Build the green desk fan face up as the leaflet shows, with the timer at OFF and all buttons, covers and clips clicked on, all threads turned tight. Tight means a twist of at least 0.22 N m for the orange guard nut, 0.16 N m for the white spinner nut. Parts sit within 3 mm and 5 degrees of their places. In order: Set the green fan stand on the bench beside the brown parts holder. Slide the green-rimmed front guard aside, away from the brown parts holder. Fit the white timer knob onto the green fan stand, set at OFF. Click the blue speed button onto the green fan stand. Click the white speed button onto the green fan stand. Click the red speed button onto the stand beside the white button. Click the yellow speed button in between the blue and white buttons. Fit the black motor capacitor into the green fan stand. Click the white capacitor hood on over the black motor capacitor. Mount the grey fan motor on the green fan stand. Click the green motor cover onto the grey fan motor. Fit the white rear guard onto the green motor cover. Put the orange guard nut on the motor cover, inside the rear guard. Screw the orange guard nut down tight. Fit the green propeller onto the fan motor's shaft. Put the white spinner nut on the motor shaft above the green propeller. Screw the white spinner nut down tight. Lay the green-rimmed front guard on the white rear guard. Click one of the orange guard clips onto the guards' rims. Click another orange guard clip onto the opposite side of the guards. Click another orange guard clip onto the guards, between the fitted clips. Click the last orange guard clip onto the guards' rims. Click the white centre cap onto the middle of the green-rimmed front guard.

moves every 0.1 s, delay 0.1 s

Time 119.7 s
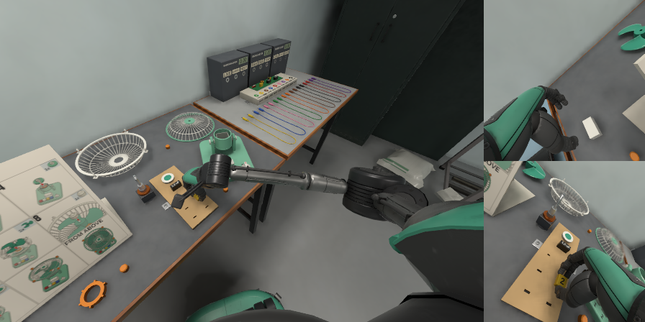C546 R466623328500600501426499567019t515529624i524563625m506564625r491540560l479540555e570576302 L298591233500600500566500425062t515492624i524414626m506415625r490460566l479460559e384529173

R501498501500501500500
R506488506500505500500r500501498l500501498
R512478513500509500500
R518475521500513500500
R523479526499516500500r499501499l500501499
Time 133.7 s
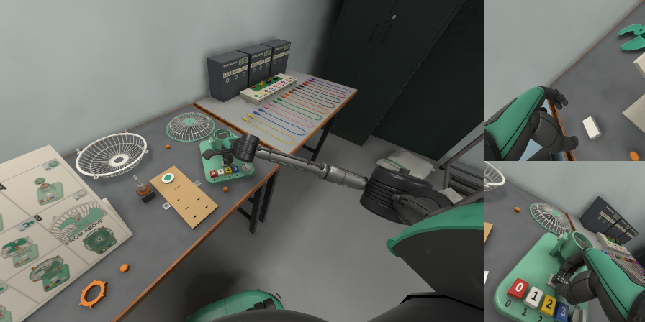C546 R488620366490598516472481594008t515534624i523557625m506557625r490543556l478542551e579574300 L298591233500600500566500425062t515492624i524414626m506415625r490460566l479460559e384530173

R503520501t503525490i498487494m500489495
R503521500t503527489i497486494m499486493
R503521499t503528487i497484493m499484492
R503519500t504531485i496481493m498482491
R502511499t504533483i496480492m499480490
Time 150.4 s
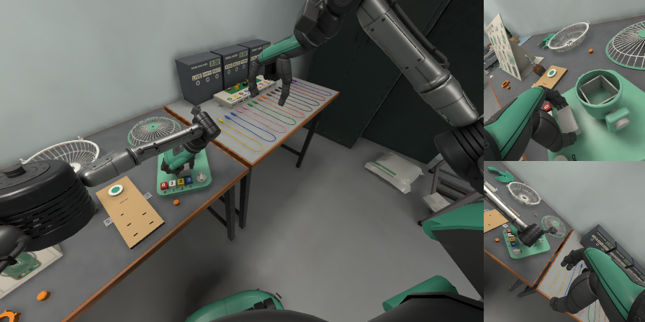C546 R517551355500600500421500561062t515508625i524585626m507586626r490540566l479539559e598543301 L448617353495598517596500528046t514485624i524423625m507423625r490457556l478459551e432555281

Lt501486498i499508499m500508499
L500501500t501483497i499510498m500510498r500500501l501500501
Lt503467491i498518496m499517495r500501502l501500502
Lt505452482i497526493m499525491
Lt505450480i497527493m499526491r499500500
L500501500t505450480r500500499l500500499
L500504500
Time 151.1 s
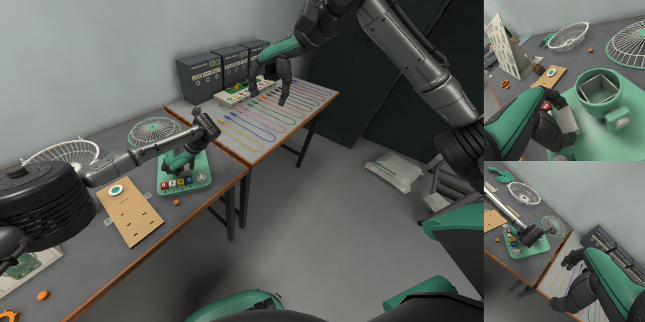C546 R517551355500600500421500561062t515508625i524585626m507586626r490540566l479539559e597543301 L448617353495598517596500528045t515484624i523424625m507423625r490457557l478459552e432555281

L499507500r500500499
L499510499
L498513500
L498516500
L497519500
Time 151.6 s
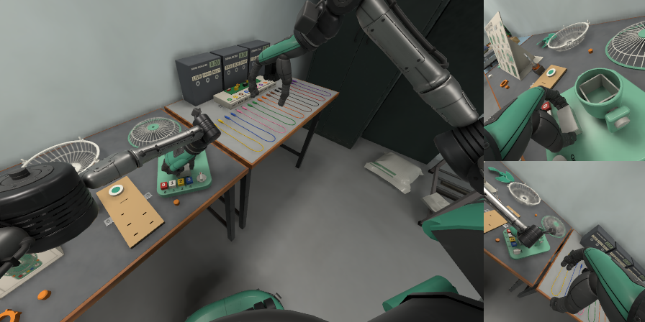C546 R516551356500600501421500561062t515508625i524585626m507586626r490540566l479539559e597543302 L448618354495598518596500528045t514484624i523424625m508423625r490457556l478459551e432555281

L497521500
L497523500
L497523500
L497521500
L499512500
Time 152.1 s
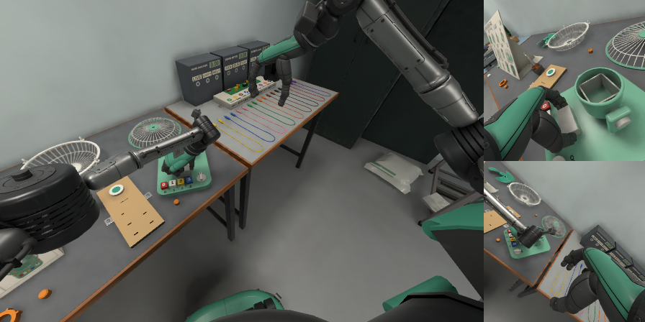C546 R516551356500600501421500561062t515508625i524585626m507586626r490540566l479539559e597543303 L447619354494598519596500528045t515485624i523424625m508424624r490457556l478459551e432556282

L501504500e500497501
L501502500
hold
hold
hold
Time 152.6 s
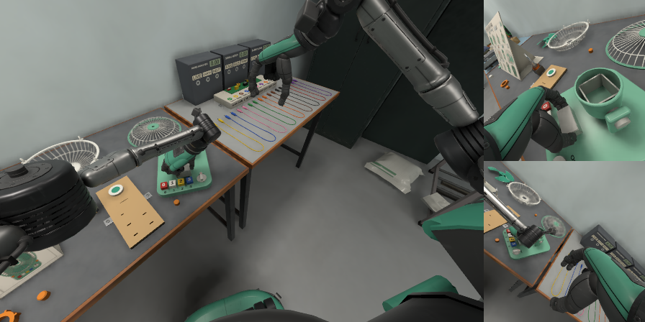C546 R517551355500600500421500561062t515508625i524585626m507586626r490540566l479539559e598543301 L448618353495598517596500528045t514485624i523424625m508424625r490457556l478459551e432554281

Lt504460488i498520495m498520494
L501502500t501486498i500507499m499507499
L501500500t500501500i500499500m501500500
L501499500m501499500
L501497500
L501496500t501492500i500502500m498502500r500502509l501502508
Lr500502508l501502507
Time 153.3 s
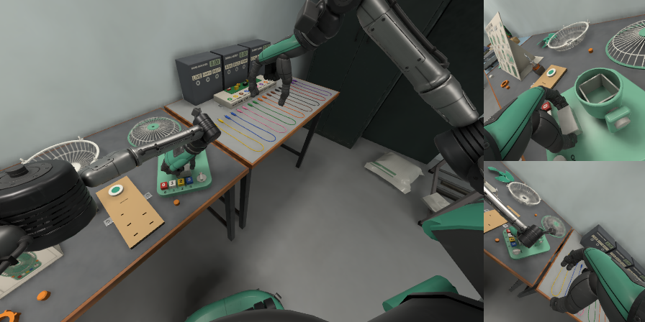C546 R517551355500600500421500561062t515508625i524585626m507586626r490540566l479539559e598543301 L448618353495598517596500528050t514487624i523422625m508422625r490457556l478459551e432554281

Lr500501505l501501504
L500498499
Lr500500499
hold
Lt500496500m500502500
Lt500498500i500501500m500501500
Lt500501500i500499500m500499500
Lt500501500i500498500m500498500
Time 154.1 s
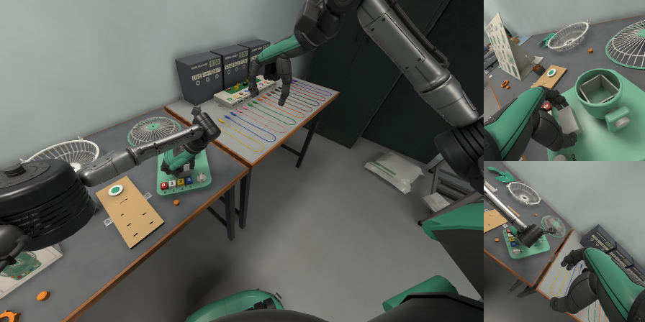C546 R517551355500600500421500561062t515508625i524585626m507586626r490540566l479539559e598543301 L448617352495598517596500528050t515486625i524421626m506421626r490459563l479461557e432554281

L500499500t500502500i500498500m500498500
Lt500502500i500497500m500497500
Lt500505500i500495500m500495500r500500501l500500501
Lr500500502
Ll500500502
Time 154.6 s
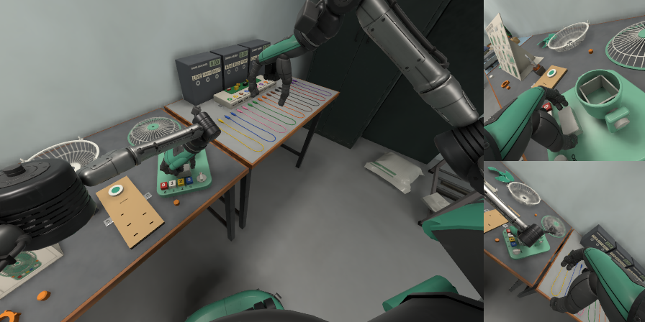C546 R517551355500600500421500561062t515508625i524585626m507586626r490540566l479539559e598543301 L448617353495598517596500528059t514490625i524416626m506416626r490459563l479461557e432554281

Lr500500502
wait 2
L500499500
L500492500
L498484499500501500500t501499500i500502500m500503500
L489478494499506500500t501493500i500507500m500509500
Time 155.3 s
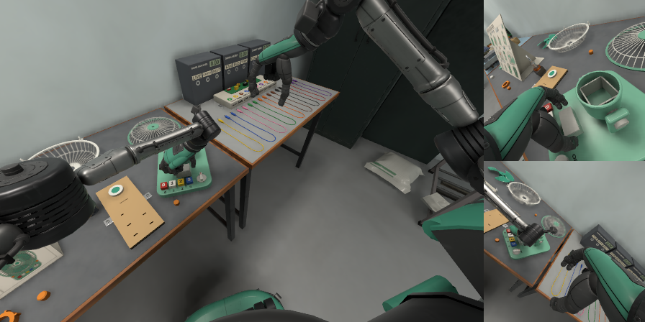C546 R517551355500600500421500561062t515508625i524585626m507586626r490540566l479539559e598543301 L448615353495598517596500528062t514492625i524415626m506414626r490459566l479461559e432553281

L479476489499513499500t500490500i500511500m500512500
L472479485498517499500t500490500i500511500m500512500
L470484483498518500500t500490500i500506500m500506500
L471488484498518500500t500497500i500504500m500503500e457487479
L473490485497518500500t500496500
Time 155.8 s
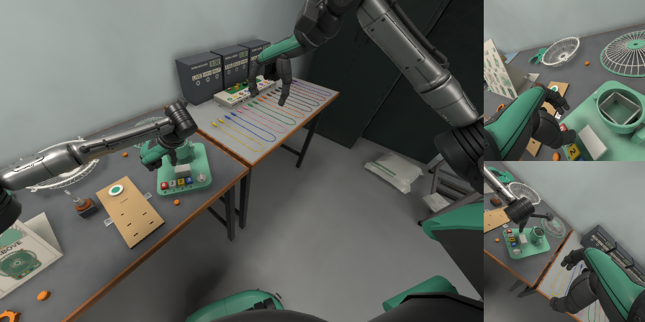C546 R517551355500600500421500561062t515508625i524585626m507586626r490540566l479539559e598543301 L437604346500599516600500503036t515479625i524427626m506429626r490459566l479461559e412549275

L474490486497519500500t500498499i500503499m500502499r500500499
L474492486497519500500i500501500m500500499r500501500
L475492487498518500500
L475492487498518501500r500500501
L476493487498518501500
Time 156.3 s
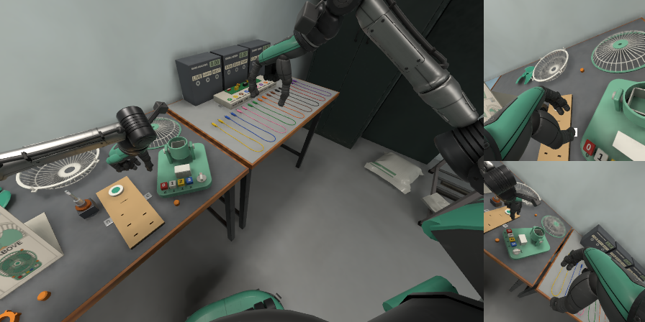C546 R517551356500600500421500561062t515508625i524585626m507586626r490540566l479539559e598543301 L424600339504599511595500470032t515477624i524430626m506429625r490460566l479461559e393543262

L476493487498519501500
L477493487498519501500e478489468
L477493487498518501500
L476493487499518501500
L476494487499518501500
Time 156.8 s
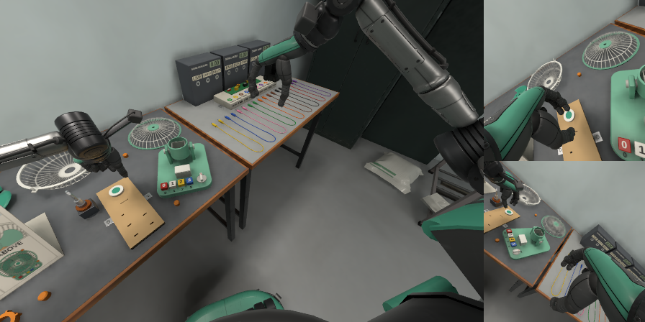C546 R516551356500600500421500561062t515508625i524585626m507586626r490540566l479539559e598543301 L410597331504600505578500437032t515477624i524430626m506429625r490460566l479461559e379538242

L475494487499518501500
L475494486498519501500
L474494485498519501500
L473494485499518502500
L471495484499518502500
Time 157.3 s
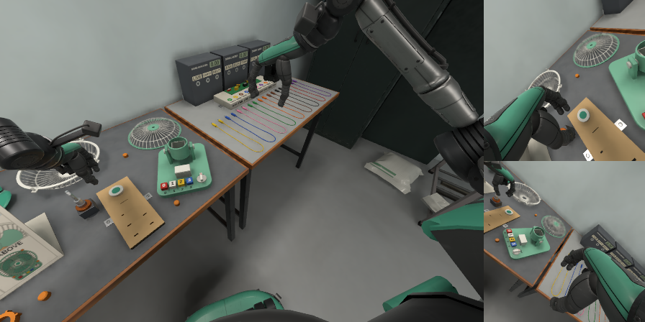C546 R516551356500600500421500561062t515508625i524585626m507586626r490540566l479539559e598543301 L398594325503600502555500417032t515477624i524430626m506429625r490460566l479461559e374537227

L469497483499519502500
L468503483499518501500
L471509484500516501500
L481513489500510501500
L493513495
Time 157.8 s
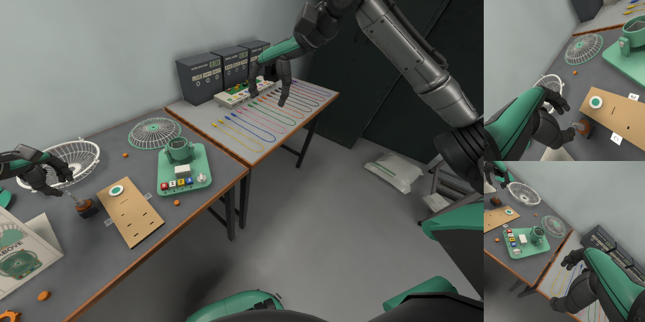C546 R516551356500600500421500561062t515508625i524585626m507586626r490540566l479539559e598543301 L383596316500600500528500404032t515477624i524430626m506429625r490460566l479461559e373536211

L500508500
hold
hold
L500500499
hold
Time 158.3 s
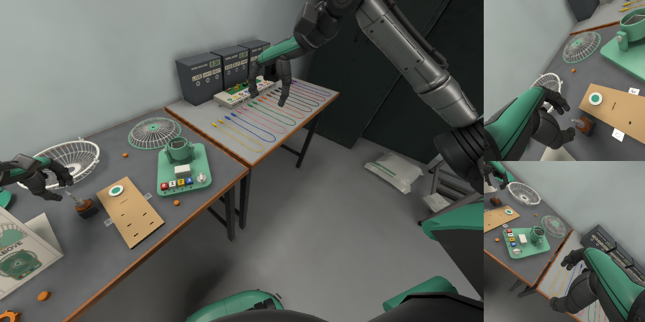C546 R516551356500600500421500561062t515508625i524585626m507586626r490540566l479539559e598543301 L382598316500600500526500404032t515477624i524430626m506429625r490460566l479461559e373536210

L499504501500499500500
L499510503500498500500
L499520503
L500527501
L500532499
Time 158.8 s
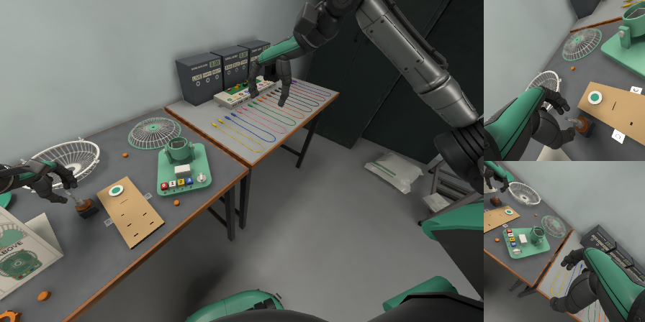C546 R516551356500600500421500561062t515508625i524585626m507586626r490540566l479539559e598543301 L382604317500600500528500404032t515477624i524430626m506429625r490460566l479461559e373537211

L500530499e500503506
L500519500
hold
hold
Lt500499500i500504499m500502500
Lt500496500i500506499m500504500
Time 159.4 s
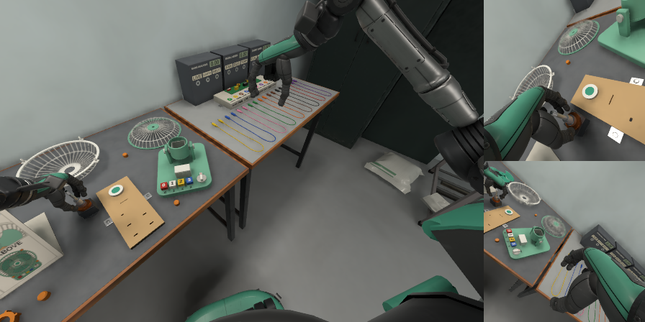C546 R516551356500600500421500561062t515508625i524585626m507586626r490540566l479539559e598543301 L381614317500600500528500404032t515477624i524430626m506429625r490460566l479461559e373539214

Li500506500
Lt500497500m500504500
Lt500497500i500504500m500504500
Lt500497500i500505500m500504500
Lt500497500i500505500m500504500
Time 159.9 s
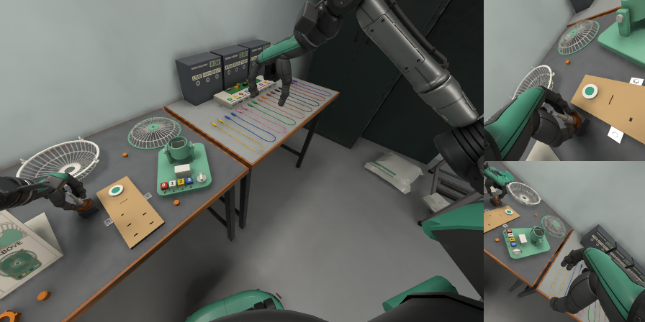C546 R516551356500600500421500561062t515508625i524585626m507586626r490540566l479539559e598543301 L382614317500600500528500404020t515472624i524438625m506436625r490460566l479461559e373539214

Lt500497500i500505500m500504500
Lt500497500i500500499m500504500
L500500499t500497500i499499499m500504500
Lt500497500m500504500
Lt500496500m500505500
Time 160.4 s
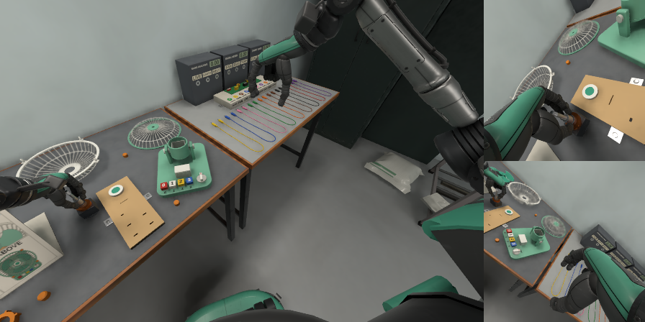C546 R516551356500600500421500561062t515508625i524585626m507586626r490540566l479539559e598543301 L382614317500600500528500404012t515468624i524439625m506441625r490460566l479461559e373539214

Li500499500m500499500
Lt499500500m500501499
Lt500494498i500504499m500504498r500500499
Lt501487496i499508498m499509497r500500497l500500497
L500499500t502482493i498510497m499510495l501500497
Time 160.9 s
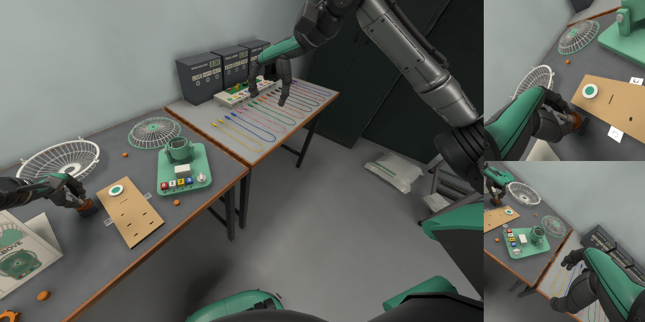C546 R517551356500600500421500561062t515508625i524585626m507586626r490540566l479539559e598543301 L381614317500600500528500404010t515465624i524438625m507442625r490460566l479461559e373539214

L501495500t501485495i499507498m499508497r500500497
L501490500t501488496i499506498m500505498r500500497l501499498
Lt501488496i499507498l500500498
Lt501486495i498510497r500500497l500500498
L500496500t501484494i498511496m500504498l500500498
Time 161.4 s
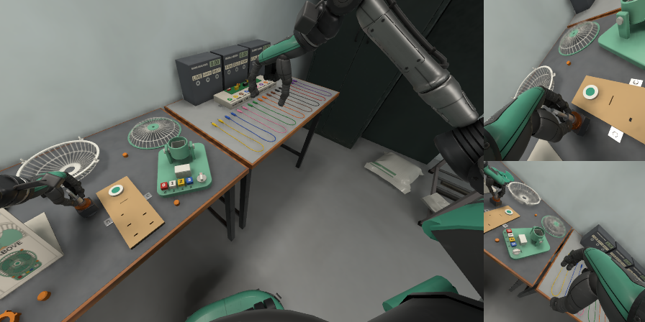C546 R517551356500600500421500561062t515508625i524585626m507586626r490540566l479539559e598543301 L382612316500600500528500404005t516463624i524438625m506447624r490460561l479460555e373538213

Li498512496m500505498r500499497l500499498
L501495501t501483494i497513496m500506498l500499498
L505484504500501500500r500499498l500499498
L511471510500503500500r500499498
L520466518500505500500
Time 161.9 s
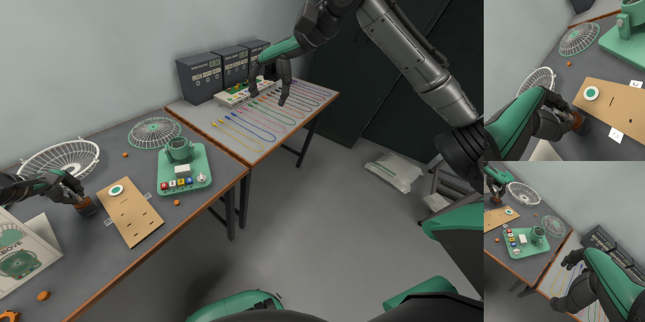C546 R517551356500600500421500561062t515508625i524585626m507586626r490540566l479539559e598543301 L382610317500600500528500404004t516462624i524438626m506448624r490459558l478459552e373538213

L528467525500506500500
L534471529500507500500i498514495r499499499l500499500
L535474531500507500500
L536478532500507500500e507494537
L537479532500508500500e510493539
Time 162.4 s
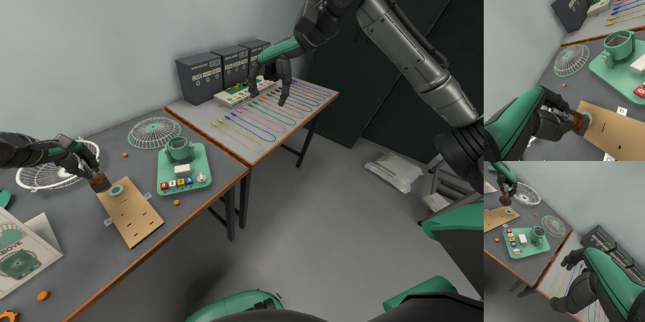C546 R517551356500600500421500561062t515508625i524585626m507586626r490540566l479539559e598543301 L396595330500600500517500401003t516462624i524438626m506448624r490458556l478458551e374536225

L537481532501508500500e512494538
L537482533501508500500e514495537
L537484533500508500500e517496538
L538484533500508500500i497514494m500503498r500499500e520496538
L538484533501508500500e522495536
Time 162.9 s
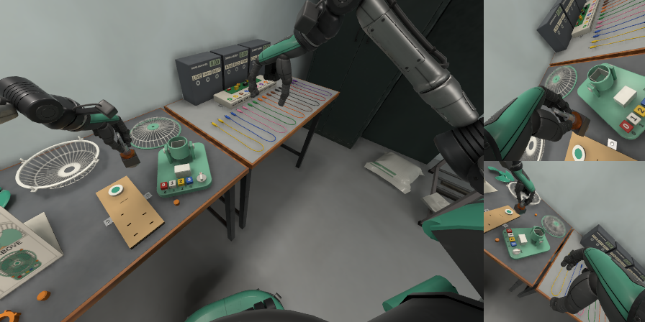C546 R517551355500600500421500561062t515508625i524585626m507586626r490540566l479539559e598543301 L415585347500600499503499400003t516462624i525438626m506448624r490458556l478458551e381533245

L538485533501508500500e525496535
L538486533501507500500e529496536
L538489533501506500500e532497535
L535497530501505500500e531501530
L529503526501504500500e528504524
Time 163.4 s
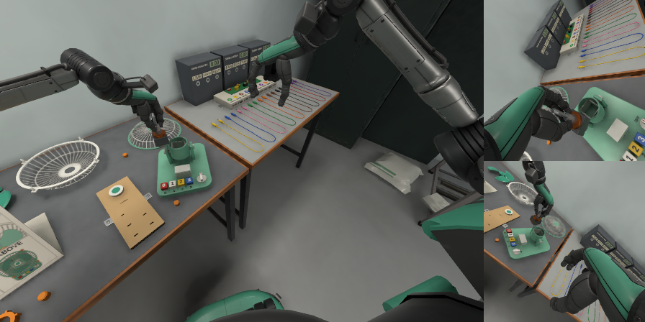C546 R516551356500600500421500561062t515508625i524585626m507586626r490540566l479539559e598543301 L437579366500600499488499401003t516462624i525439625m506448624r490457556l478458551e398532267

L517508515e518505515
L505509505e505504503
L499506499
hold
Lt500483493i497515495m500502499
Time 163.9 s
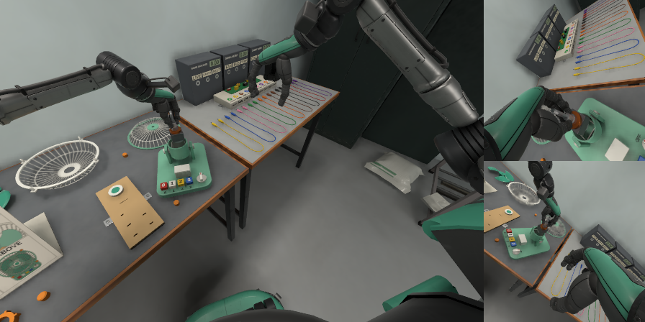C546 R517551355500600500421500561062t515508625i524585626m507586626r490540566l479539559e598543301 L443583372500600500486500401003t516462624i525439625m506448624r490457556l478458551e403533271

hold
L500498499500501500500
L498498499500505499500
L497498498501509499500
L496498498501512499500
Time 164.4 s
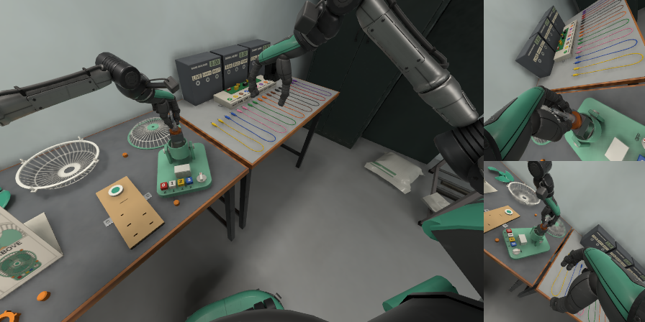C546 R516551355500600500421500561062t515508625i524585626m507586626r490540566l479539559e598543301 L443583372500600500483500401003t515462624i525439626m506448624r490457556l478458551e403534271

L496499498501511499500
L498507498500507499500
L500515499500503499500
L500519499
L500518499
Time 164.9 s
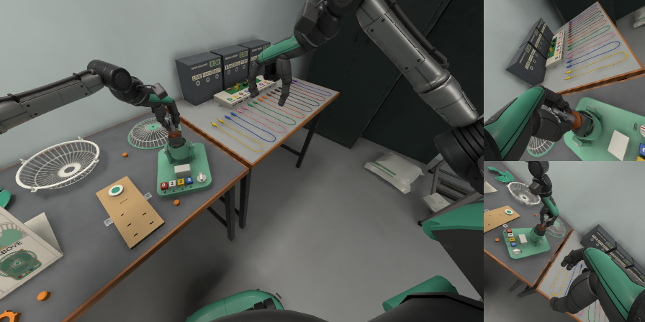C546 R517551355500600500421500561062t515508625i524585626m507586626r490540566l479539559e598543301 L442587371501600501469501405003t515462623i525439626m506447624r490457556l478458551e401537270

L500511499t502484494i496516494
hold
hold
hold
L500500499
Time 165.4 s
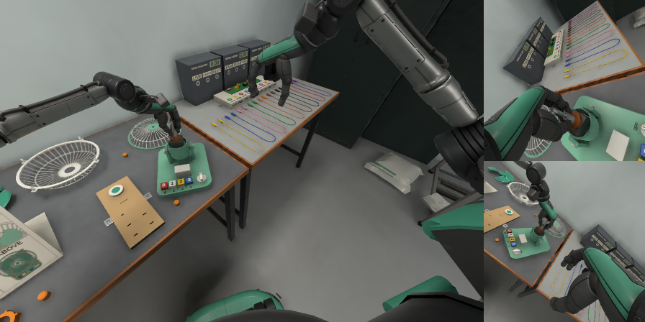C546 R516551356500600500421500561062t515508625i524585626m507586626r490540566l479539559e598543301 L442591371502600501469502405003t515461623i525439626m506447624r490457556l478458551e401540270

L500498499
L501497500
L501498501
L501501501
L501504500m500502500
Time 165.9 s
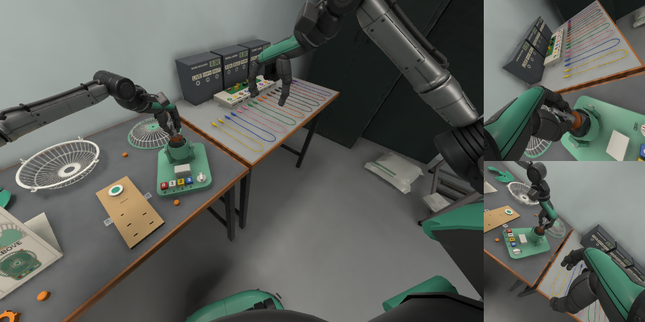C546 R517551355500600500421500561062t515508625i524585626m507586626r490540566l479539559e598543301 L442591372502600501469501405003t515462624i525439626m506447624r490457556l478458551e402540270

L501504500
hold
hold
L500497499
L500498499
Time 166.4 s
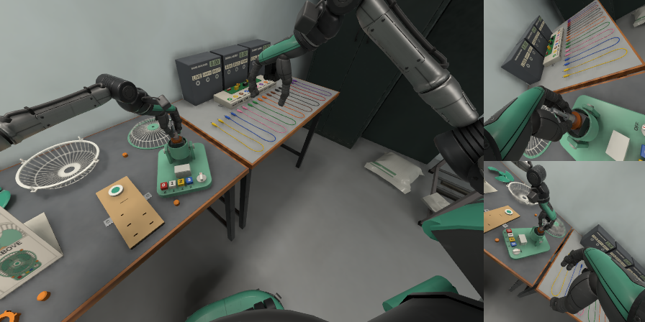C546 R517551355500600500421500561062t515508625i524585626m507586626r490540566l479539559e598543301 L442593372502600501469501405003t515462624i525439626m506448625r490457556l478458551e402540270

L500503499e500498500
L500509499
L500512500
L500512500
L500507500
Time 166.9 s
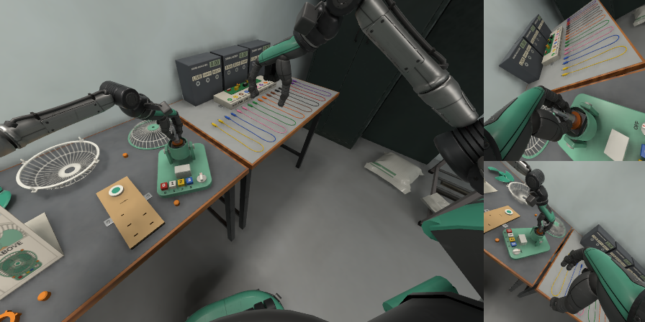C546 R516551356500600500421500561062t515508625i524585626m507586626r490540566l479539559e598543301 L442597372502600501469501405003t516462624i525439626m506448625r490457556l478458551e403542270

hold
hold
hold
L500502500t501491497i498508497m500499500
Lt500499500i500499500m500500501
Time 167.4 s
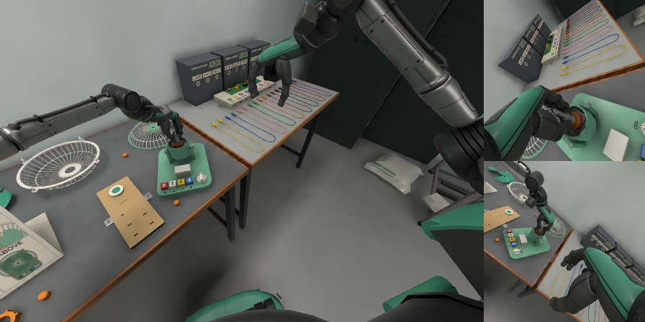C546 R516551356500600500421500561062t515508625i524585626m507586626r490540566l479539559e598543301 L442598372502600501469502405004t516463624i525439626m506448624r490457556l478458551e403542270

Lt500501500m500499500
Lt500501500i500498500m500498500
Lt500501499i500498500m500496500
Lt500502499i500497500m500496500
Lt500508500i500493500m500485501r500502503l501502502
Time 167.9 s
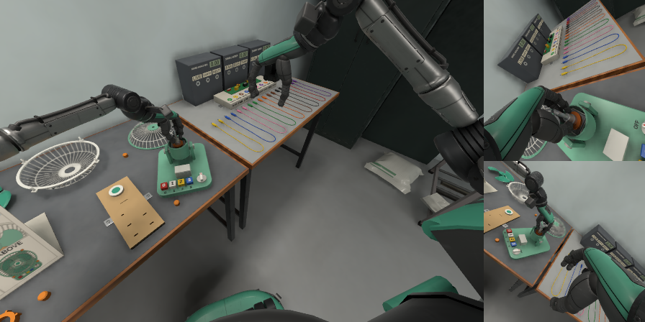C546 R517551356500600500421500561062t515508625i524585626m507586626r490540566l479539559e598543301 L442598372502600501469501405010t515466624i525436626m506446624r490457556l478458551e403542270

Lt500511500i499494500r500501503l500501503
Lt500507501i499497500r500502506l501502505
Li499501500r500500504l500501504
Lr500500504
Lt500499500r500500502l500500502
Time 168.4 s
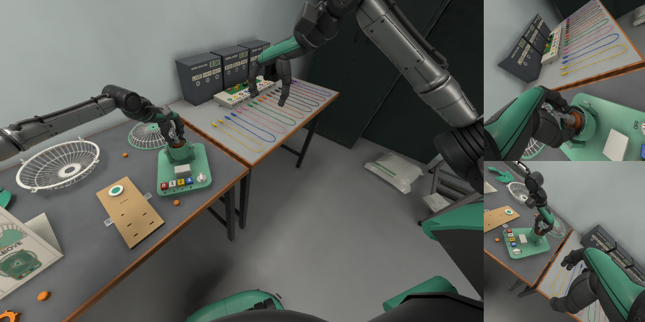C546 R516551356500600500421500561062t515508625i524585626m507586626r490540566l479539559e598543301 L442598372502600501469501405028t515475625i524432626m506432625r490459563l478460557e403542270

Lr500500502
Lr500500502l501500502
L500491500
L500477500500500501500r500501501
L500465500
L500461500499500501500
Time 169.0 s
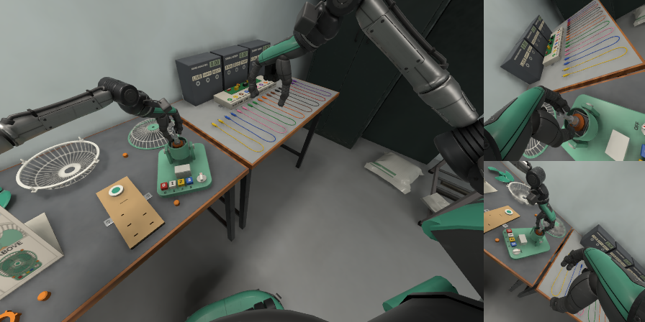C546 R516551356500600500421500561062t515508625i524585626m507586626r490540566l479539559e598543301 L442590372501600501469501405028t515475625i523432626m506432625r490459566l479460559e402539270

L495463493499499501500t500505500i500495500m500495500e493481496
L486468482499497501500t500507500i500493500m500493500e481481485
L476475470500495500500
L469482462500495500500
L464487457500494500500
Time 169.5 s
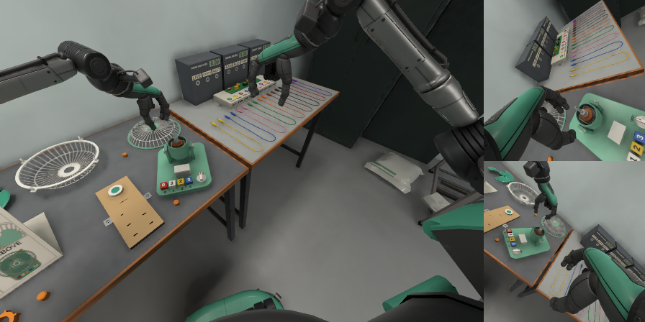C546 R516551355500600500421500561062t515508625i524585626m507586626r490540566l479539559e597543301 L435576363500600501473501404041t515481625i524425626m506425625r490460566l479460559e395532264

L463491455499493500500
L464493455499493500500
L464495455499493500500e476496453
L463496455499492500500
L463497455499492500500
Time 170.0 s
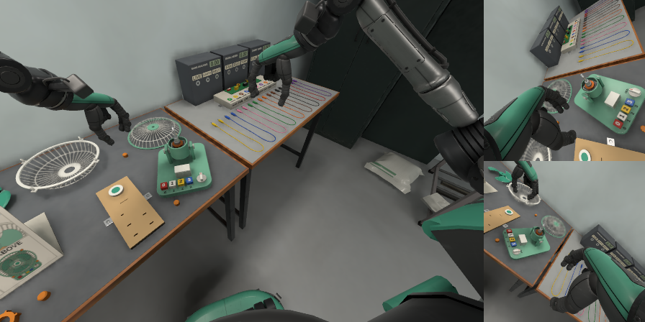C546 R516551356500600500421500561062t515508625i524585626m507586626r490540566l479539559e598543301 L414572338500600501487501401041t515482625i524425626m506425625r490460566l479460559e377531236

L463498455499492500500
L463498455499491499500
L463498455499491500500
L463499455499491500500
L464499455499491500500
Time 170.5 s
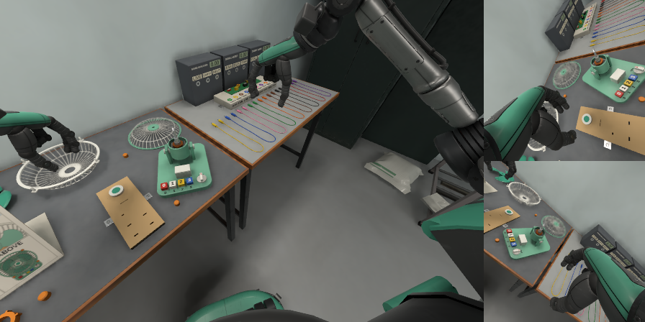C546 R516551356500600500421500561062t515508625i524585626m507586626r490540566l479539559e598543301 L395571315500600501503501400041t515482625i524425626m506425625r490460566l479460559e373532209

L464499455499491500500
L463499455499490500500
L463499455500490500500e512504453
L464499456500490500500e515506456
L464500456499490500500e517507459
